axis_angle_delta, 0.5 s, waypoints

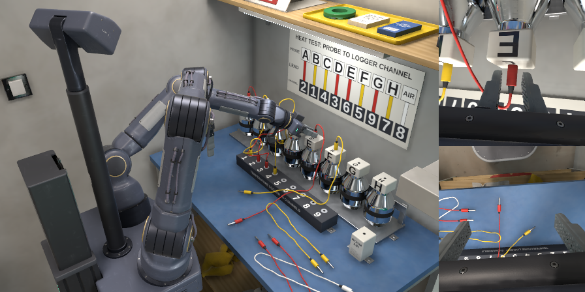R 308 32 346, 0 0 -100, 0 100 0, 110. L 778 5 230, 79 -28 -55, 33 94 0, 25. Base. Camera -215 -931 1030, 44 72 -54, 83 -55 -5

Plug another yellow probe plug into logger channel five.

right position: -0.1 0.0 0.0; rotation: -0.87 -0.28 0.40 0.1
left position: -7.5 3.2 4.1; rotation: 0.37 0.91 -0.16 2.9
